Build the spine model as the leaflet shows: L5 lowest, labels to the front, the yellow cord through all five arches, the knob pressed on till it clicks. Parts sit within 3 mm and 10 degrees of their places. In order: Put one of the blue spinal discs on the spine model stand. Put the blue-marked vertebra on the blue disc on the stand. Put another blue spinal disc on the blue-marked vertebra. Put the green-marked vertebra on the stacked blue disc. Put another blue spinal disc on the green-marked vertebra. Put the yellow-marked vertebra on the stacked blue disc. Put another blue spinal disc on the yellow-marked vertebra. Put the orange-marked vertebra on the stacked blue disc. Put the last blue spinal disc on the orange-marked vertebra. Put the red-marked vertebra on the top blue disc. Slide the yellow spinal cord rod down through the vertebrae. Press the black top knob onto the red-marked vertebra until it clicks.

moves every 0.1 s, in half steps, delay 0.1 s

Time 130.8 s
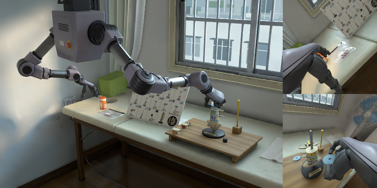C518 R594654677498593537600503497019t515523609i523568609m505545563r488543556l472540551e499604616 L406684804500600500420500439096t515512623i526395624m505394625r484394622l460398603e325616741

R503430532
R500444526
R500456522
R501470516t501503499i500497499
R501482510t501502499i500498500m500499502r500500502l500499501
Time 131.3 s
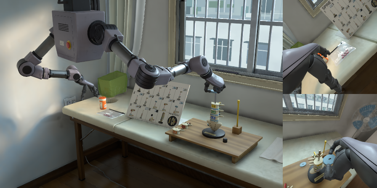C518 R594639684498593537600503497019t515523609i523568610m505545563r488543556l472540551e504600617 L406684804500600500420500439096t515512623i526395624m505394625r484394622l460398603e325616741

R500492506m500499503r500499503l500499502
Ri500497499m500499504r500499503l500499503
hold
hold
hold
hold
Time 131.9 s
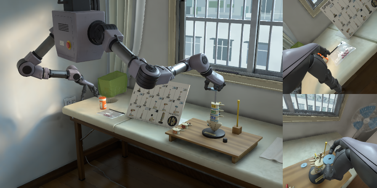C518 R594638685498593537600503497018t516523608i523568610m505544567r488542559l473539554e504600617 L406684804500600500420500439096t515512623i526395624m505394625r484394622l460398603e325616741

hold
R507500513
R514500527500498500500
R519502539500494500500
R519502539500494500500
R514502529500496500500
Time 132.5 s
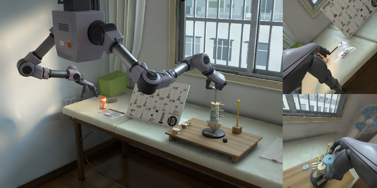C518 R598639692497593537600504500018t516523608i523568610m505544567r488542559l473539554e506612630 L406684804500600500421500439096t515512623i526395624m505394625r484394622l460398603e325616741

R507504517
hold
R500504500
R500506500
R500506500
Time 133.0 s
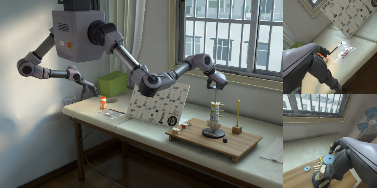C518 R599640694496593537600504501018t516523608i523568610m505544567r488542559l473539554e507615634 L406684804500600500420500439096t515512623i526395624m505394625r484394622l460398603e325616741

R500506500
R500506500
R500506500
R500504500
hold
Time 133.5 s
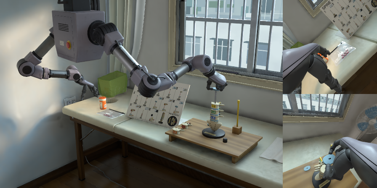C518 R599641694496593537600504501018t516523608i523568610m505544567r488542559l473539554e506616635 L406684804500600500420500439096t515512623i526395624m505394625r484394622l460398603e325616741

R500502500
hold
R500500500
R500502500
R500512500
R500524500
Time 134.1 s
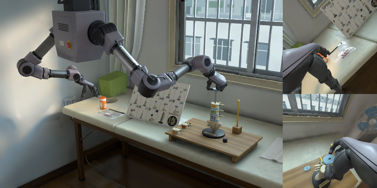C518 R599642694496593537600503501018t516523608i523568610m505544567r488542559l473539554e506616635 L406684804500600500420500439096t515512623i526395624m505394625r484394622l460398603e325616741

R500538500
R500548500
R500552500
R500554500
R500546500
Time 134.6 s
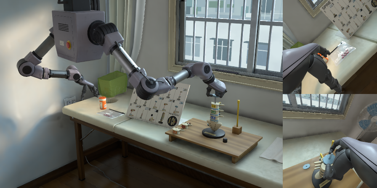C518 R599653694496593537600504501018t516523608i523568610m505544567r488542559l473539554e503622639 L406684804500600500420500439096t515512623i526395624m505394625r484394622l460398603e325616741

R500536500
R500524500
R500514500
hold
hold
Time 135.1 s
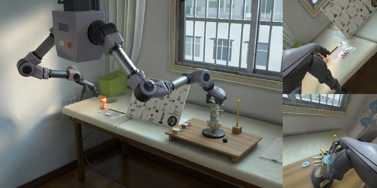C518 R599661694496593537600503501018t516523608i523568610m505544567r488542559l473539554e501624641 L406684804500600500421500439096t515512623i526395624m505394625r484394622l460398603e325616741

hold
Rt500501500i500498500
Rt500499500i500499500
Ri500501500
Rt500499500
Rt500499500i500501500
Rt500498500i500501500
Rt500495500i500505500
Rt500494500i501507500m500500503r500499503l500499503
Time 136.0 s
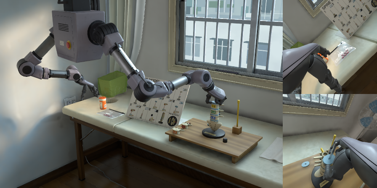C518 R599661694496593537600504501021t516521608i523570610m505544567r488542559l473539554e501624641 L406684804500600500420500439096t515512623i526395624m505394625r484394622l460398603e325616741

Rt500497500m500500505r500499505l500499504
Rm500500505r500499505l500499504
hold
Rm500500502r500500502
R500498496r500500501l500500501
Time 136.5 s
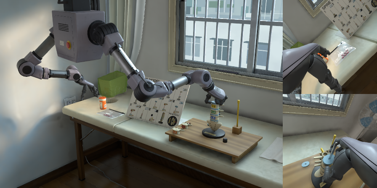C518 R599661694496593537600504501030t516516608i524577610m505544573r489540565l473538559e501624641 L406684804500600500420500439096t515512623i526395624m505394625r484394622l460398603e325616741

R501494490
R502490480
R504486470
R505486461
R507486457
